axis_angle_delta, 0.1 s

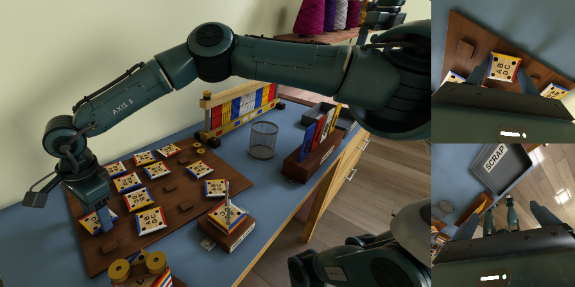R 400 -116 302, 0 0 -100, 0 -100 0, 110. L 199 756 29, 0 1 -100, 80 60 0, 65. Base. Camera -196 607 439, 81 -25 -53, -29 -96 2

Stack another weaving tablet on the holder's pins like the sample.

left position: 0.1 -0.1 0.0; rotation: -0.99 0.11 0.00 0.5; gripper: 5.3
base: 0.0 0.0 0.0
